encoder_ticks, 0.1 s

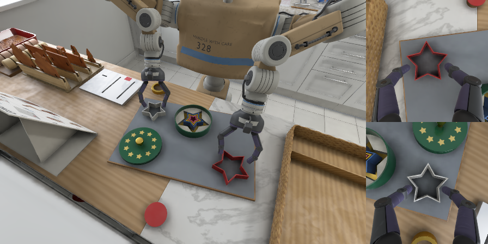R joints 132 30 -123 133 -55 -11 -100, 411 -189 908, 45 14 -88, 29 -96 0, 64, tips 0 -40 146, 0 40 147. L joints 125 12 -124 86 -56 5 -106, 562 161 935, 48 -2 -88, -3 -100 0, 74, tips 0 46 146, 0 -45 147. Torso joints 403. Base. Camera 877 85 1427, -61 -19 -77, -31 95 1
3555,2393,647,3558,1426,1924,915,64,0,-40,146,0,40,147,3468,2180,642,3028,1407,2108,838,74,0,46,146,0,-45,147,403,0,0,2048

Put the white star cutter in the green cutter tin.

3536,2392,641,3560,1430,1900,913,64,0,-40,146,0,40,147,3469,2181,643,3029,1406,2108,839,74,0,46,146,0,-45,147,404,0,0,2048
